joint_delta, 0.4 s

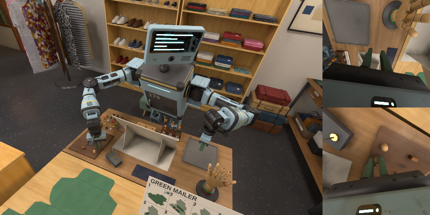R joints 106 39 -101 87 -96 73 8, 543 -230 811, 0 1 -100, 67 -74 -1, 14. L joints 113 80 -74 122 98 -102 -49, 386 392 1030, 1 -1 -100, 100 -3 1, 23. Torso joints 426. Base. Camera 1016 369 1703, -74 -29 -60, -43 90 10

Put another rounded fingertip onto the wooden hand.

R563513507534538554504486 L499500499500499501500500
